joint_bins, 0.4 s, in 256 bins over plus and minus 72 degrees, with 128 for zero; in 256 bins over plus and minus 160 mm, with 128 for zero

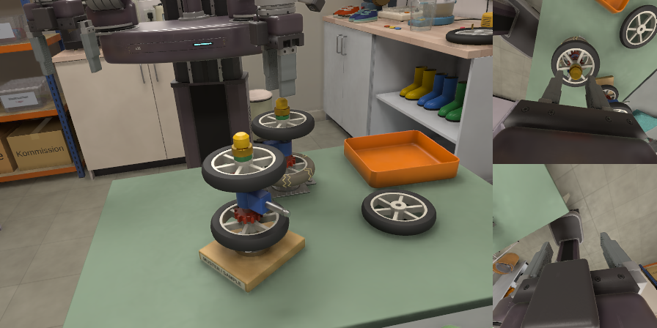R joints -6 7 17 124 0 33 7, 349 -156 261, 0 0 -100, 0 -100 0, 94. L joints 13 9 36 103 0 32 -73, 389 265 211, 0 0 -100, 86 51 0, 44. Torso joints 779. Camera 1057 308 394, -88 -16 -45, -13 99 -9

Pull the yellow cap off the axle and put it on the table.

128 128 128 128 128 128 128 255 128 132 131 127 128 122 128 119 128
